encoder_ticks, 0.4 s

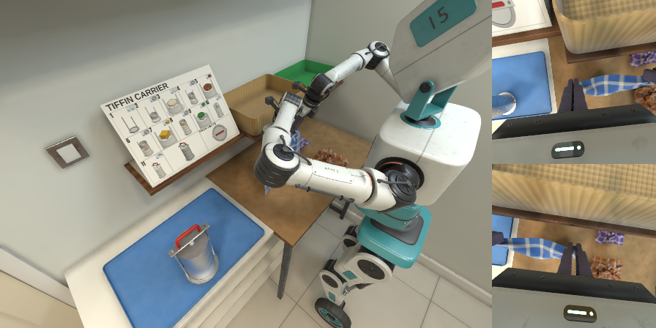R joints 117 17 -102 100 -88 80 87, 493 -27 297, 38 -3 -92, -6 -100 0, 9. L joints 117 41 -103 111 -90 78 66, 505 157 296, 38 -2 -92, -6 -100 0, 2. Torso joints 390. Base. Camera 62 746 900, 51 -52 -69, -75 -66 -5
3376,2236,891,3190,1048,2963,3033,9,3377,2518,873,3309,1023,2935,2798,2,390,0,0,2048

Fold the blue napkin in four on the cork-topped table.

3375,2236,889,3192,1046,2961,3036,7,3375,2519,871,3313,1020,2933,2800,3,390,0,0,2048
